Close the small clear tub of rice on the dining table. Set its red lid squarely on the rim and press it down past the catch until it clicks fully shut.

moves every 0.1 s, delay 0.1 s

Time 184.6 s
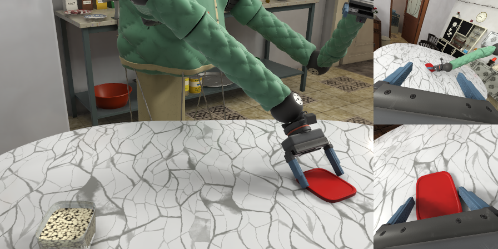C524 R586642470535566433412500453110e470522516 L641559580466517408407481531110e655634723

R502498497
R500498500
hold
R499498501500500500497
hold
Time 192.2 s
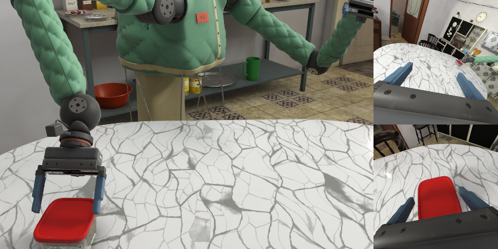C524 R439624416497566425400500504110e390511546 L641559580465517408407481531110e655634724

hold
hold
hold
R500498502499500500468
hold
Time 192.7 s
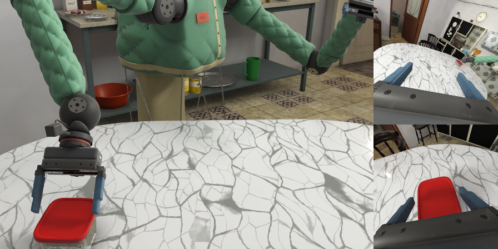C524 R438624416497566425400500504110e390511546 L641559580465517408407481531110e655634724

hold
hold
hold
hold
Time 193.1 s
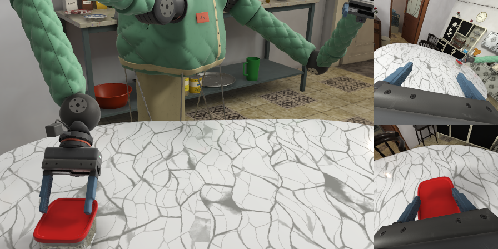C524 R439624416497566425400500504078e390512546 L641559580465517408407481531110e655634724

R500500502
R501504501
R501508501
R501510501
R500513501
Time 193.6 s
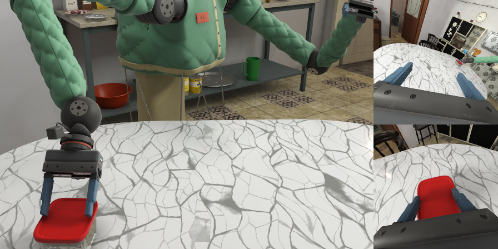C524 R439626415497565424400500504078e389514546 L641559580465517408407481531110e655634724

R500516501
R499517501
hold
hold
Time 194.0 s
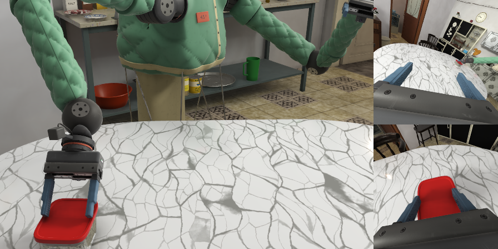C524 R439626415496564423400500504078e388517545 L641559580465516408407481531110e654634723

R500517502
hold
R499512503
R499504504e508495496
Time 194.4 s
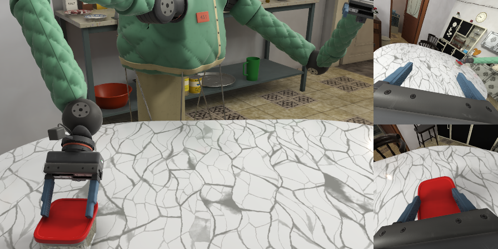C524 R439626415497563423400500504078e388518545 L641559580465517408407481531110e654634723

R499489506
R500472509
R501454514501500500532e510460511
R501449520e511456514
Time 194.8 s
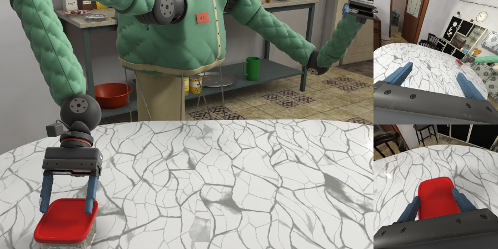C524 R439622416497565424400500504078e390510547 L641560578465517408407481531110e655635723

R501455521e510463514
R501468517
R500481510
R499492504
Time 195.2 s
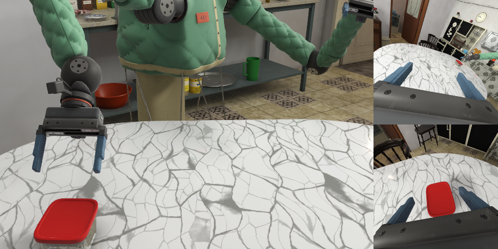C524 R440604424497565424400500504110e392492556 L641559580466516408407481531110e655635724

hold
hold
hold
hold
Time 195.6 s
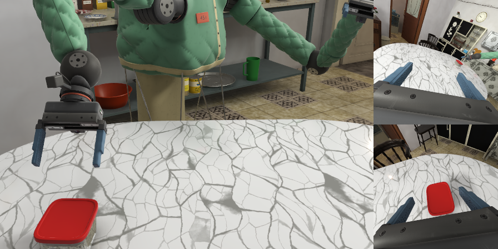C524 R439602424497566425400500504110e392490557 L641559579465517408407481531110e655634723

R500498502
hold
hold
hold
